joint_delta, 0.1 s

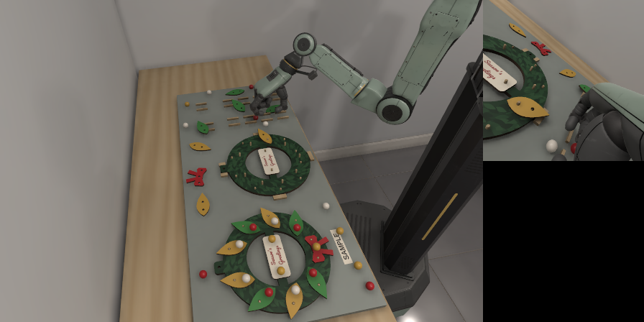R joints 15 -1 118 29 -91 -40, 510 4 924, -1 4 -100, 83 56 1, 24, tips 23 26 129, 22 86 130, 8 53 89, -14 48 80. Torso joints 722. Base. Camera 310 901 1636, 23 -65 -72, -95 -30 -3

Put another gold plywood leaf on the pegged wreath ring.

R561516483489498519500t500500500i500500500m500500500r500500500 B500500500
